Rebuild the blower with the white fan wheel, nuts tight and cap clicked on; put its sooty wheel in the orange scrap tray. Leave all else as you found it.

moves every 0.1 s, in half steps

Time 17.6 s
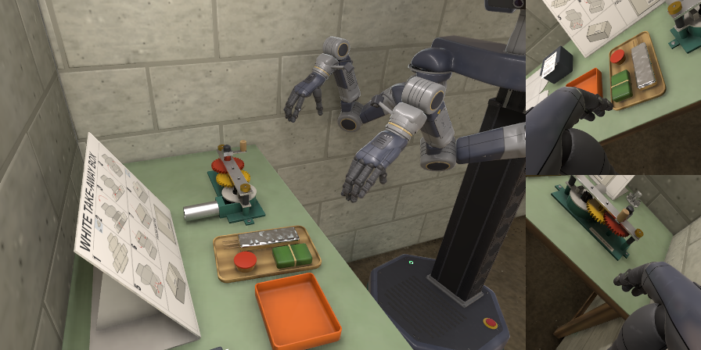C530 R544610540500600500414500449096t515488623i521606624m504606625r487607622l472604602e593626578 L569612432500600500586500551096t515512623i521394624m504394625r487393622l472396602e633614480

R503498500 L503498500
hold
Li501500500r500511501l500502501
L503500498i502500500m501500500r500542494l502524507
Lm502500500r502564467l506554496
Li502500500r503553448l507562468
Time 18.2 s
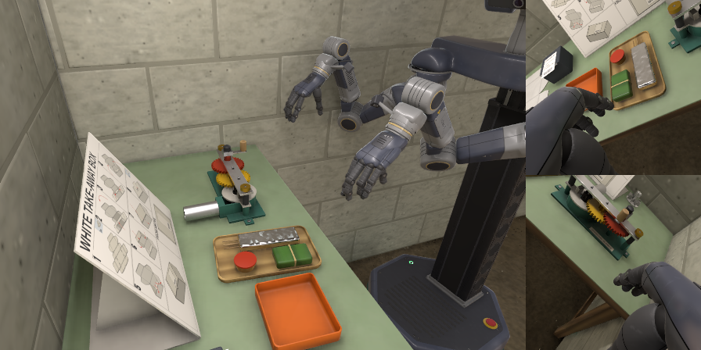C530 R544610540500600500414500449096t515488623i521606624m504606625r487607622l472604602e593625578 L569612432500600500586500551096t515512623i523395624m505394625r488435615l474421609e633614480

Lr502525453l504539454
Lr501504475l502513464
hold
Lr500499497
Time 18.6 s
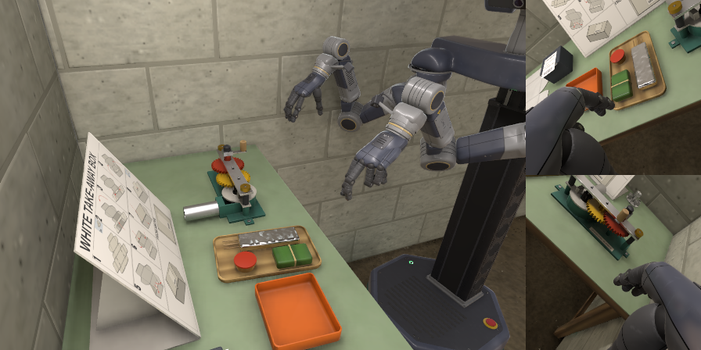C530 R544610540500600500414500449096t515488623i521606624m504606625r487607622l472604602e593625578 L569612432500600500586500551096t515512623i524395624m506394625r490460568l478461564e633614480

Lr500500498l501500498
Ri501500500r500489501l500498501
Ri502500500m501500500r500458494l502476507 Ll500500498
Rm502500500r502436467l506446496 Ll500500498
Rm502500500r503448447l507438468
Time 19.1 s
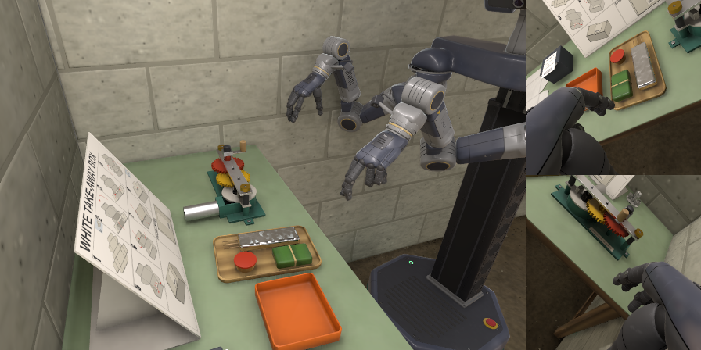C530 R544610540500600500414500449096t515488623i523605624m505606625r488565615l474579609e593625578 L569612432500600500586500551096t515512623i524395624m506394625r490460566l479461561e633614480

Ri501500500r502476454l504461454
Rr501496475l502487462
Rr500500493l500501484
Rl501500495
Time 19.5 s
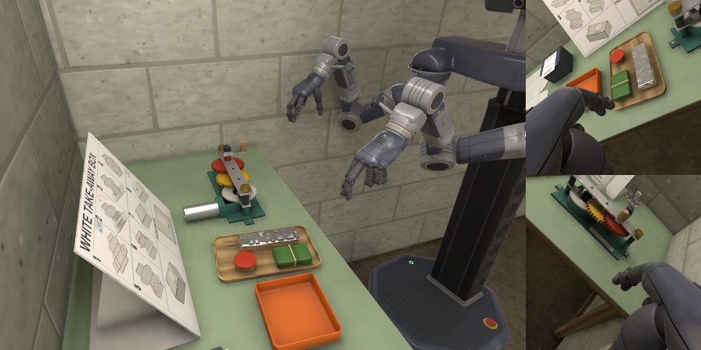C530 R544610540500600500414500449096t515488623i524605624m506606625r490540568l478539562e593625578 L569612432500600500586500551096t515512623i524395624m506394625r490460566l479461560e633614480

R503496498r500500498 L503496500
R503488498l500500498e500490500 L503488500e500490500
R502478499e502480499 L502478499e500480500
R503470500l500500499e502472499 L502470499e500470500
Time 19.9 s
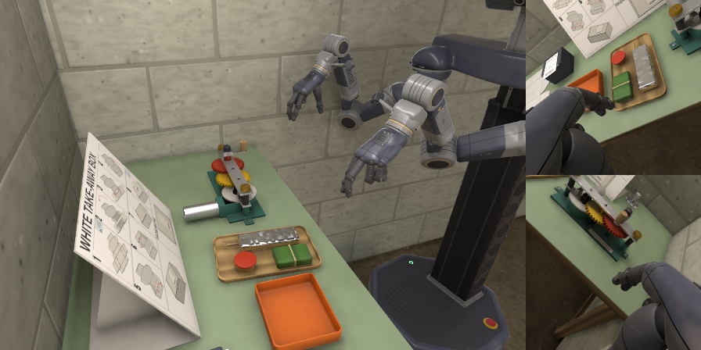C530 R544608540500600500414500449096t515488623i524605624m506606625r490540566l478539560e593623578 L569610432500600500586500551096t515512623i524395624m506394625r490460566l479461560e632611480

R504462499e500466500 L504464499e500464500
R504454499e497456500 L504454499e497458500
R503446500e493450500 L503446500e496452498
R502450499e496454501 L502452499e497454500
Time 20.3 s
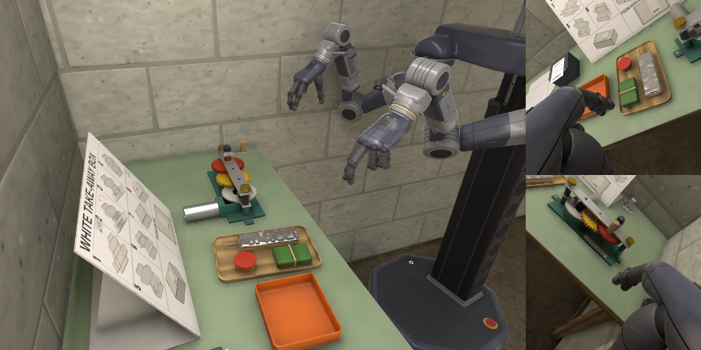C530 R544600540500600500414500449096t515488623i524605624m506606625r490540566l478539560e592614578 L569602432500600500586500551096t515512623i524395624m506394625r490460566l479461560e632602480

R502454499e498456501 L502456499e499456498
R503458500e500460500 L503458500e500458500
R503460500e502462499 L504460499e500460500
R504460499e502462499 L504460499e500460500
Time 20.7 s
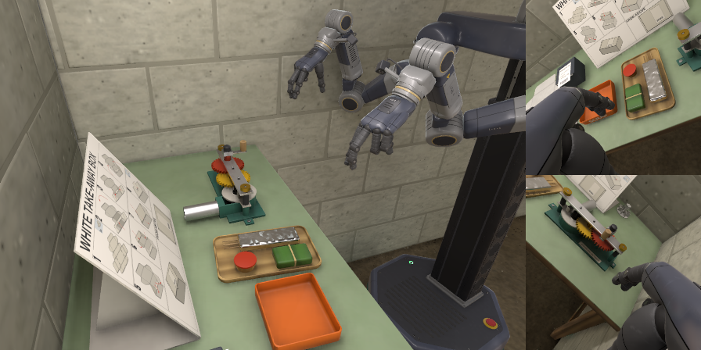C530 R544589540500600500414500449096t515488623i524605624m506606625r490540566l478539560e592605579 L569591432500600500586500551096t515512623i524395624m506394625r490460566l479461560e632593480

R503456498e500458500 L503456500e499458498
R503458498e500460500 L503458500e500458500
R503458500e500460500 L503458498e499458498
R503458500e500460500 L503458498e499460498
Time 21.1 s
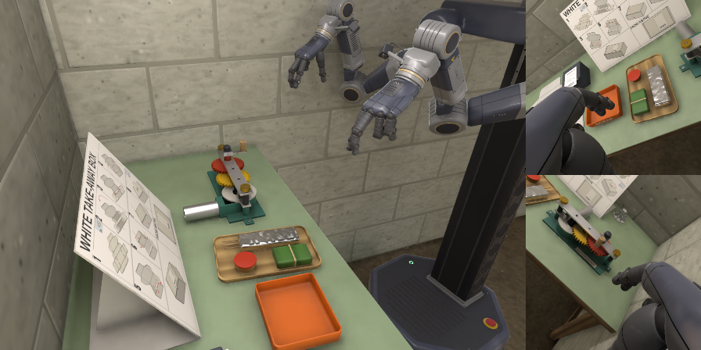C530 R544580540500600500414500449096t515488623i524605624m506606625r490540566l478539560e592596579 L569582432500600500586500551096t515512623i524395624m506394625r490460566l479461560e632584480

R503458500e502462499 L503460500e500462500
R503458498e502460499 L503460500e500460500
R503456498e500458500 L503458500e500458500
R504456499e500458500 L503456498e500458500
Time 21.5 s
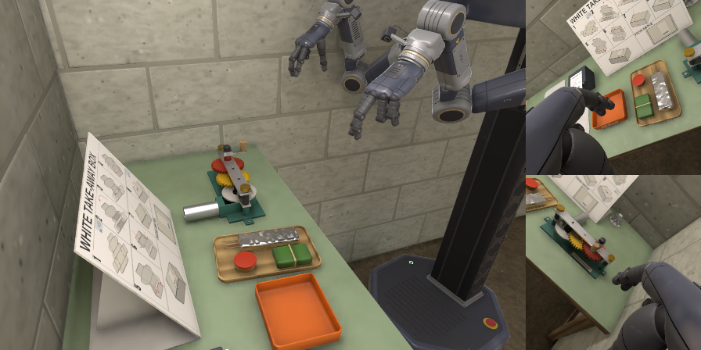C530 R544571540500600500414500449096t515488623i524605624m506606625r490540566l478539560e592586579 L569573432500600500586500551096t515512623i524395624m506394625r490460566l479461560e632575480

R503458500e500460500 L503456498e500458500
R503458500e502460499 L504458499e500460500
R504458499e502460499 L503458500e500460500
R504456499e500460500 L503458500e500458500
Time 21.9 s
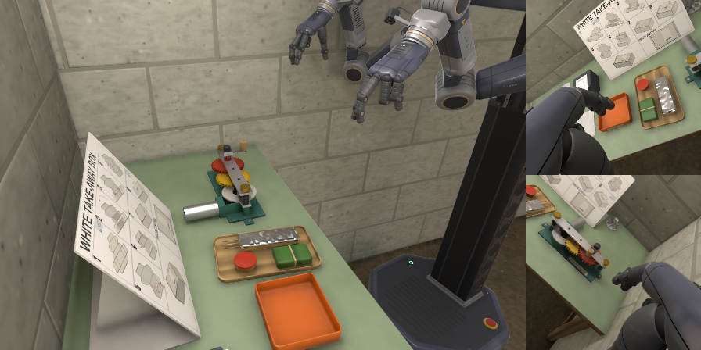C530 R544562540500600500414500449096t515488623i524605624m506606625r490540566l478539560e592578579 L569564432500600500586500551096t515512623i524395624m506394625r490460566l479461560e632566480

R503456498e500460500 L504458499e500458500
R502456499e500458500 L504458499e500458500
R503458500e502460499 L502460499e500460500
R504464499e504466499 L502464499e502464499
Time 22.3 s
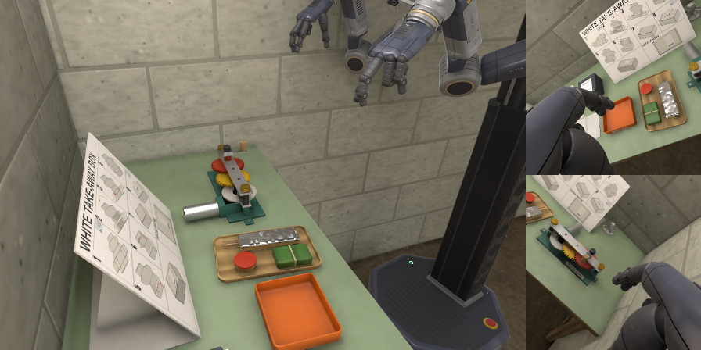C530 R544553540500600500414500449096t515488623i524605624m506606625r490540566l478539560e592568579 L569555432500600500586500551096t515512623i524395624m506394625r490460566l479461560e632557480

R504472499e508474497 L504472499e503470500
R504482499e506484498 L504482499e503480500
hold
R502496499
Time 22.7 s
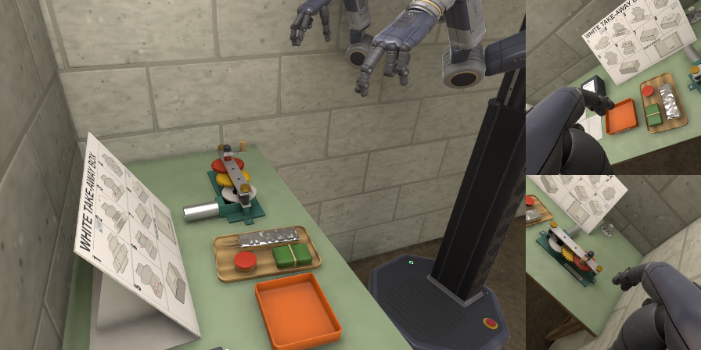C530 R544549540500600500414500449096t515488623i524605624m506606625r490540566l478539560e594565578 L569551432500600500586500551096t515512623i524395624m506394625r490460566l479461560e633553480

hold
hold
hold
hold
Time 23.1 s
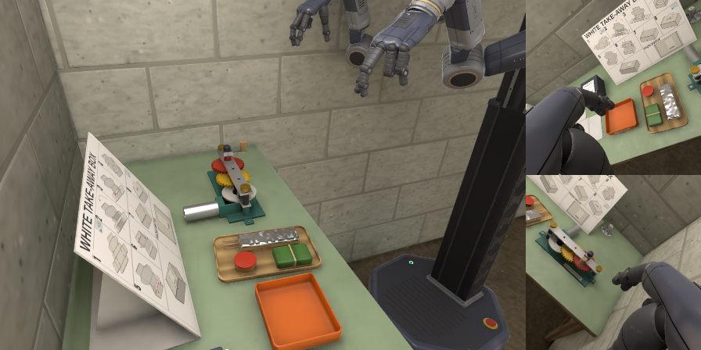C530 R544549540500600500414500449096t515488623i524605624m506606625r490540566l478539560e593564578 L568551432500600500586500551096t515512623i524395624m506394625r490460566l479461560e633553480

R504498499 B505500499
B514499498
B525498496
B534497495
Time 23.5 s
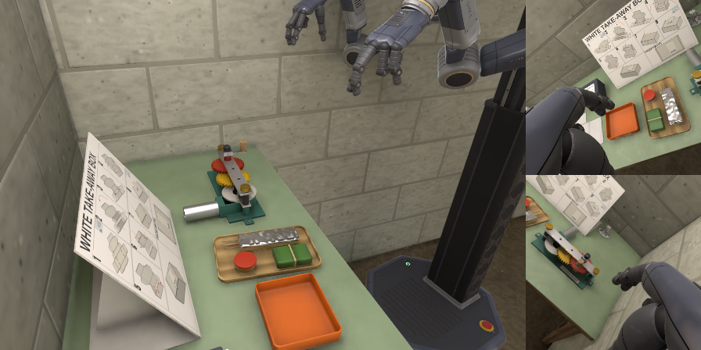C530 R539548539500600500414500450096t515488623i524605624m506606625r490540566l478539560e589564576 L562551430500600500586500550096t515512623i524395624m506394625r490460566l479461560e627553478

B541497493
B547497492
B551496492
B553496492
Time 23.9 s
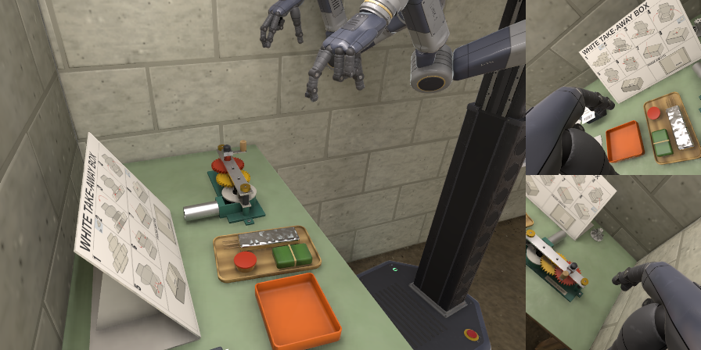C530 R520549532500600500412500452096t515488623i524605624m506606625r490540566l478539560e573564569 L541551423500600500588500548096t515512623i524395624m506394625r490460566l479461560e609553470

B553496491
B551496491
B548496492
B543497494
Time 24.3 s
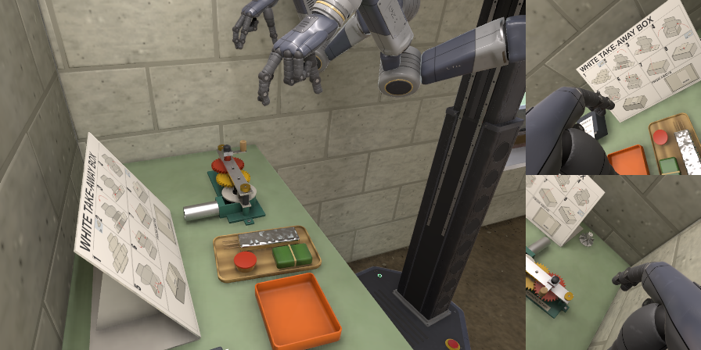C530 R501549527500600500411500454096t515488623i524605624m506606625r490540566l478539560e554564563 L519551417500600500589500546096t515512623i524395624m506394625r490460566l479461560e588553463

B535498495
B526498496
B517499497
B508499498
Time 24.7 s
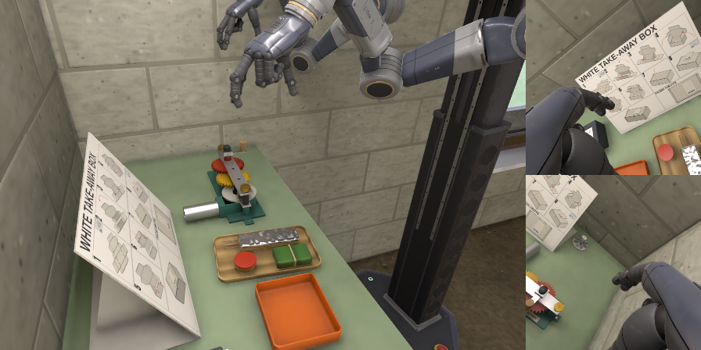C530 R492549524500600500411500455096t515488623i524605624m506606625r490540566l478539560e544564559 L509551414501600500589500545096t515512623i524395624m506394625r490460566l479461560e577553459

hold
hold
hold
hold
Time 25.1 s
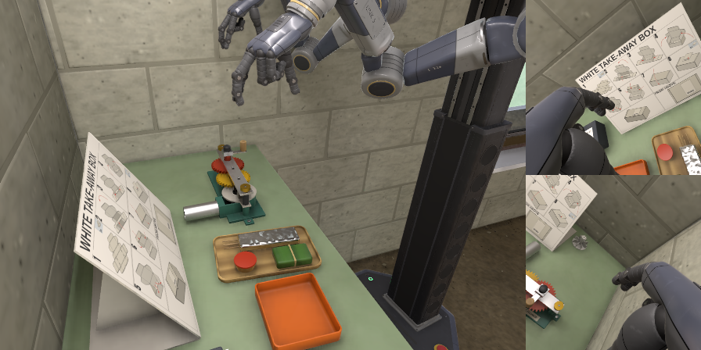C530 R493549525500600500411500455096t515488623i524605624m506606625r490540566l478539560e544564559 L510551415500600500589500545096t515512623i524395624m506394625r490460566l479461560e576553459

hold
hold
hold
hold
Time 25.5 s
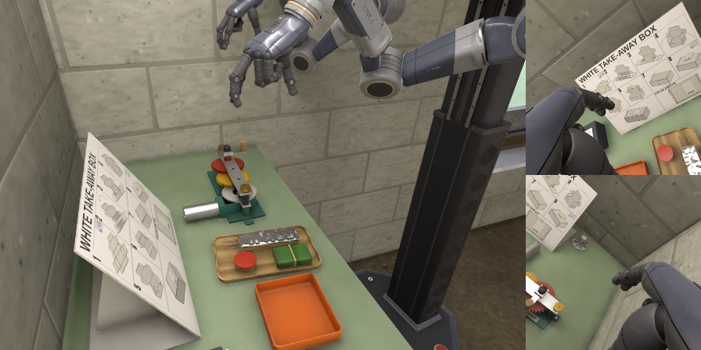C530 R492549524500600500411500455096t515488623i524605624m506606625r490540566l478539560e544564559 L509551414500600500589500545096t515512623i524395624m506394625r490460566l479461560e576553458

R504498499 L504498499
R499500496
R492506489497502502500
R481514479492506503500e495524471
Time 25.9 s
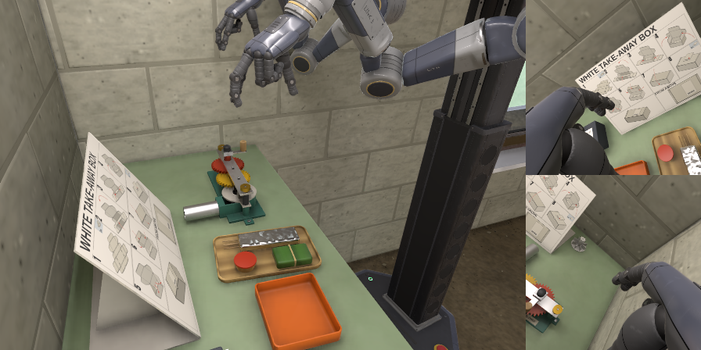C530 R490550523499600498410499456096t515488623i524605624m506606625r490540566l478539560e544565558 L509551414500600500589500545096t515512623i524395624m506394625r490460566l479461560e576553458

R473524468488510504500e494538452
R466536458485514504500e497548440
R462548451485518504500e503554432
R463558445487520503500e513558422
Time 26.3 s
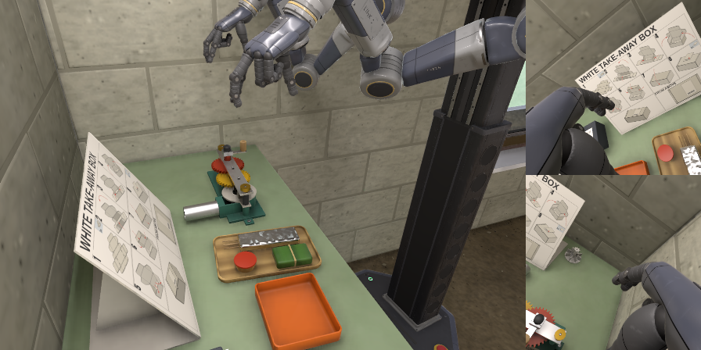C530 R482559513496599488406493467096t515488623i524605624m506606625r490540566l478539560e543575546 L509551414500600500589500545096t515512623i524395624m506394625r490460566l479461560e576553458

R469570443488520501500e526560415
R478582444492522499500e539558412
R490592447498522497500e551554418
R502596453504522495500e560548427
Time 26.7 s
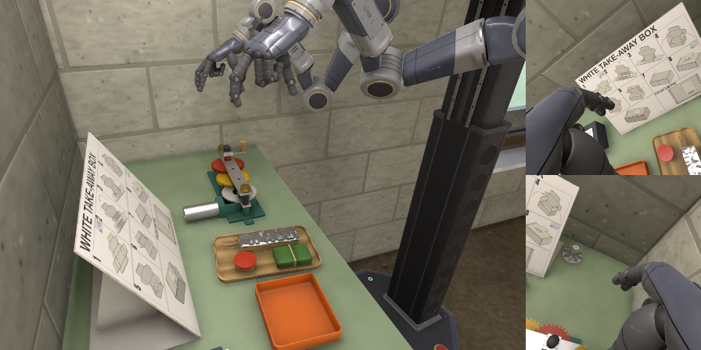C530 R477578501496599484402494483096t515488623i524605624m506606625r490540566l478539560e551587528 L509551414500600500589500545096t515512623i524395624m506394625r490460566l479461560e576553458

R512596460509518496500e567540436
R523592470512514496500e570532449
R529582478515512496500e568524463
R531568484515510496500e558516474
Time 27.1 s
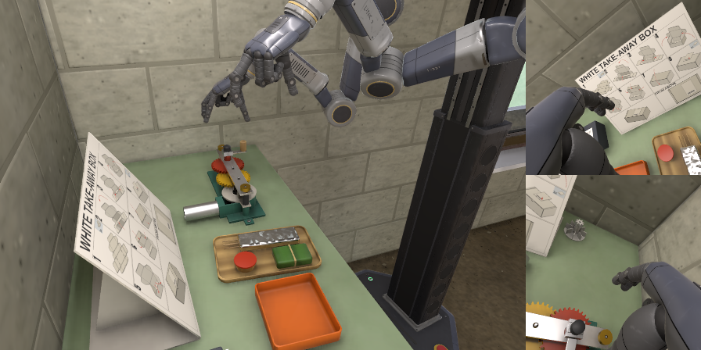C530 R482597496499600493400498493096t515488623i524605624m506606625r490540566l478539560e566595516 L509551414500600500589500545096t515512623i524395624m506394625r490460566l479461560e576553458

R528554491513506497500e547510482
R522538496512502499500
R513520497507502500500
hold
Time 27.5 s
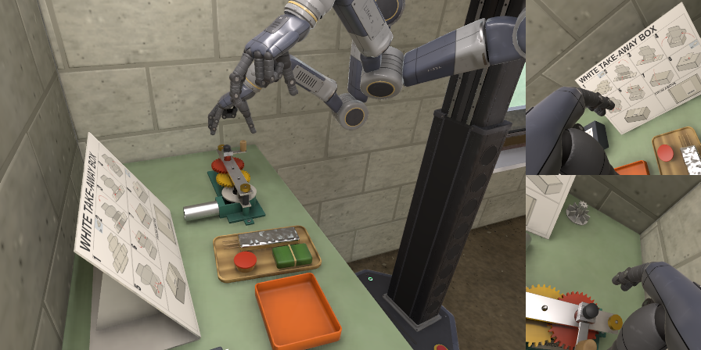C530 R485605495500600500400500496096t515488623i524605624m506606625r490540566l478539560e574596514 L509551414500600500589500545096t515512623i524395624m506394625r490460566l479461560e576553458

hold
hold
R504498499
Rt500504501i500493501m500496500 L504502499t500496501i500507501m500504500
Rt500512501i500485501m500488500 L504518505500504500500t500488501i500515501m500512500
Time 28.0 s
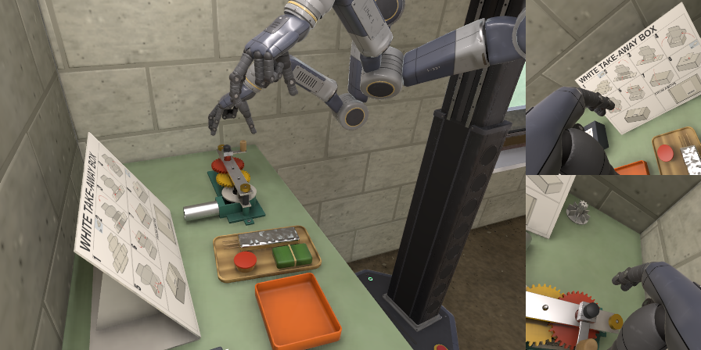C530 R486605495500600500400500496096t515488623i524604625m506606625r490540566l478539560e574596514 L509551414500600500589500545096t515512623i524396625m506394625r490460566l479461560e576553458

Rt500511501i500486501m500488500 L501538512500510500500t500489501i500514501m500512500
Rt500513500i500489500m500488500 L501560517500518500500t500487500i500511500m500512500
Rt500512500i500489500m500488500 L499580521500524500500t500488500i500511500m500512500
Rt500513500i500489500m500488500 L498590524501526502500t500487500i500511500m500512500
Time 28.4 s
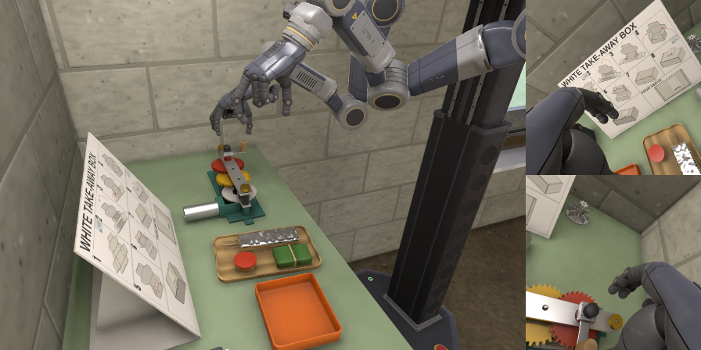C530 R486605495500600500400500496069t515504624i524587626m506590625r490540566l478539560e574596514 L508564418501600500594499533069t515496624i524413626m506410625r490460566l479461560e582561458

Rt500513500i500489500m500488500 L498592524501526502500t500487500i500511500m500512500e545552496
Rt500512500i500490500m500488500 L499594526501526502500t500488500i500510500m500512500e544548494
Rt500509500i500495500m500493500 L499594526500526500500t500491500i500505500m500507500e542548488
Rt500502500i500496500m500495500 L498594527500526500500t500498500i500504500m500505500e541546484
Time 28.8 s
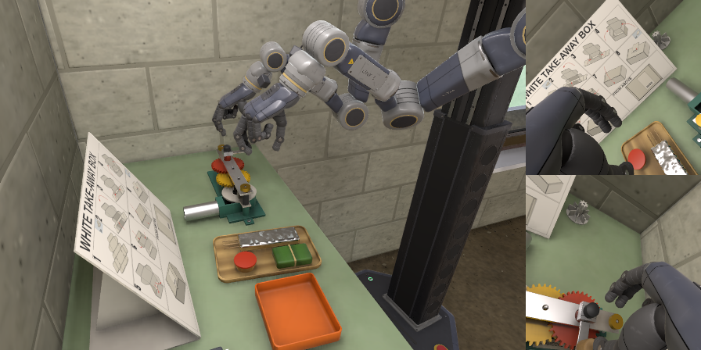C530 R486605495500600500400500496041t515519624i524574626m506576625r490540566l478539560e574596514 L507585424500600500599500514041t515482624i524426626m506424625r490460566l479461560e591573456

Rt500502500m500497500 L497592525501524502500t500498500m500503500e538540481
R502498499i500497500 L498590524501524502500i500503500m500502500l500500499e535536481
Rt500509499i500495499m500495499r500501498l501500498 L500584523500524500500t500491499i499505499m500505499r500499498l500499498e530530480
Rt500502500i500498500m500498500r500501500l501500500 L499566518500518500500t500498500i500502500m500502500r500499500l500500499e521522484
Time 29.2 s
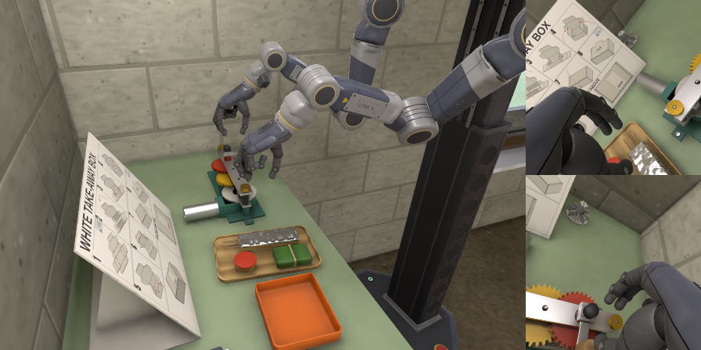C530 R485605495500600500400500496037t515520624i524572626m506573625r490540566l478539560e574596514 L506602428500600500600500498037t515480624i524428626m506427625r490460566l479461560e599580452

Ri500501500m501500500 L501546512501512502500i500499500m501500500e514514489
Rm500502500r500500501l500500501 L502522506r500500501
Rt500498500i500502500 Lt500502500
L503498500500502500500
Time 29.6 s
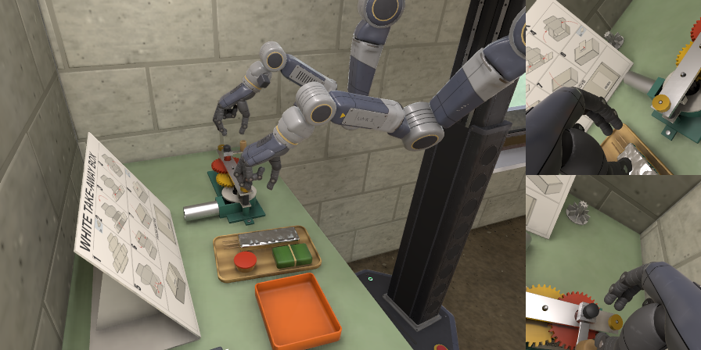C530 R485605495500600500400500496035t515522624i524572626m506572625r490541566l479539560e574596514 L506611431500600500600500490035t515478624i524428626m507428625r490460566l478461559e601582451

hold
hold
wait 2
R504498499 L504498499
R506496498 L504496499
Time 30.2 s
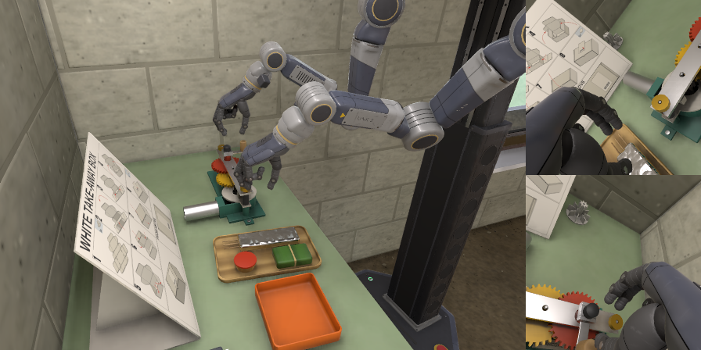C530 R486605495500600500400500496036t515521624i524572625m506573625r490540566l479539560e574596514 L506611431500600500599500489036t515479624i524428626m507428625r490460566l478461559e601582451

hold
L503498498
hold
hold
Le502506489
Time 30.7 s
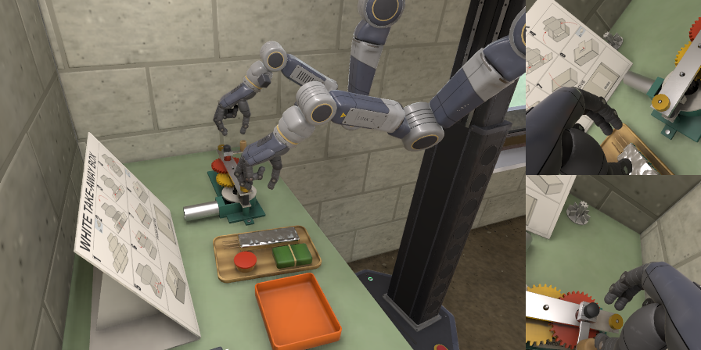C530 R486604495500600500400500496036t515521624i524572625m506573625r490540566l479539560e574596514 L506610431500600500599500489036t515479624i524428626m507428625r490460566l478461559e601582451

R503498500 Le505516471
Le506522458
Le505522454
Le505520454
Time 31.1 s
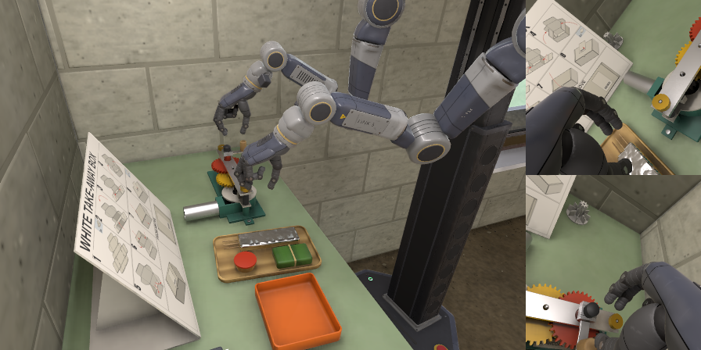C530 R486604495500600500400500496036t515521624i524572625m506573625r490540566l479539560e574596514 L506610431500600500599500489036t515479624i524428626m507428625r490460566l478461559e602586443

Le503516455
Le503514458
Le501512459
Le500510460
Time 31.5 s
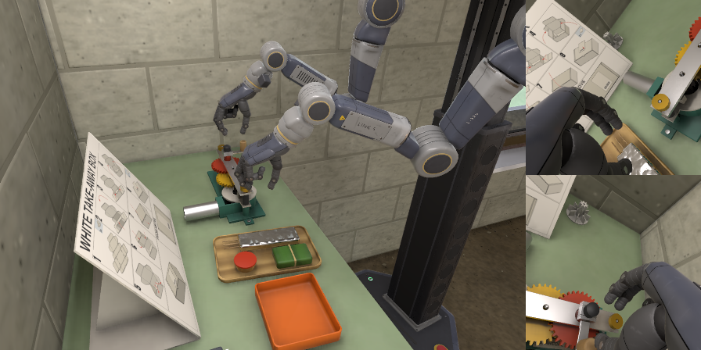C530 R486604495500600500400500496036t515521624i524572625m506573625r490540566l479539560e574596514 L506610431500600500599500489036t515479624i524428626m507428625r490460566l478461559e603590433

Le500506460
Le499504463
Le499504463
Le498504464
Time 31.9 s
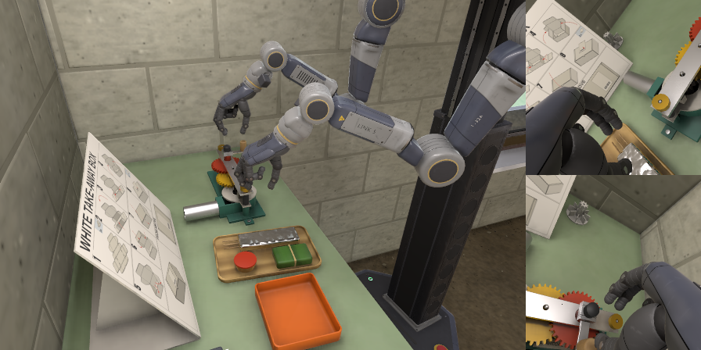C530 R486604495500600500400500496036t515521624i524572625m506573625r490540566l479539560e574596514 L506611431500600500599500489036t515479624i524428626m507428625r490460566l478461559e603591425

hold
hold
hold
R503502500502494499500
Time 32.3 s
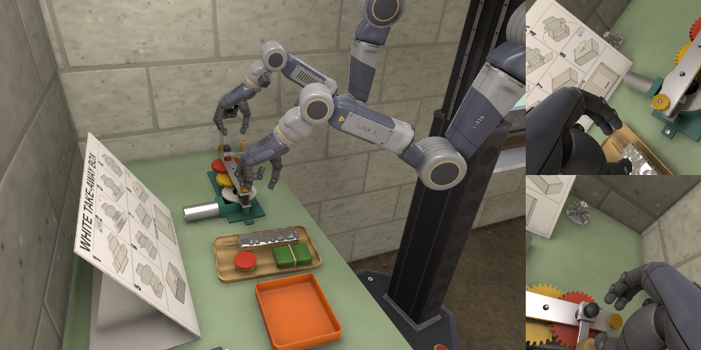C530 R486604495500600500400500495036t515521624i524572625m506573625r490540566l479539560e574596514 L506611431500600500599500489036t515479624i524428626m507428625r490460566l478461559e602591422

R503504500502488499500
R504508499500482497500
R504512499501478494500
R503514498501474494500
